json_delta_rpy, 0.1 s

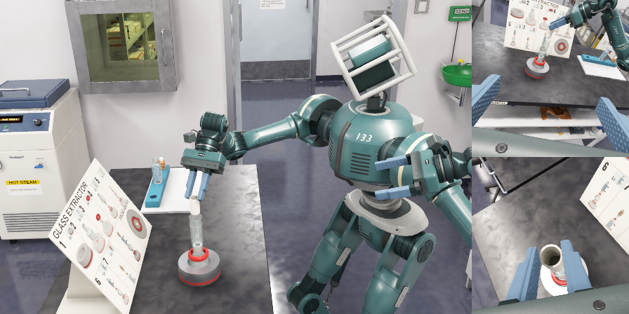R 621 -49 260, 55 41 -72, 60 -80 0, 25. L 300 288 358, 63 -70 -33, -71 -69 12, 110. Base. Camera 1079 943 887, -46 -78 -43, -85 52 -3

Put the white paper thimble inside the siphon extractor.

{"right": {"position": {"x": 0.8, "y": -0.3, "z": -4.0}, "rotation": {"roll": 0.3, "pitch": -0.3, "yaw": 0.5}, "grip": 0.21}}
